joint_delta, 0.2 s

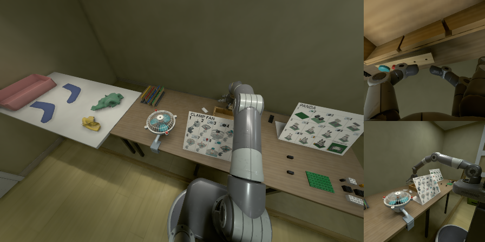R joints -7 67 -6 54 -22 44 -64, 890 0 69, 37 -18 -91, 43 91 0, 24, tips 0 -25 157, 30 125 157, 0 22 160, -30 123 159. Torso joints 809. Base. Camera 11 181 851, 58 20 -79, 32 -95 0

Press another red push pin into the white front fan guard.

R529539491437500524499501t500499500i500500500m500500500r500503498 B500500500
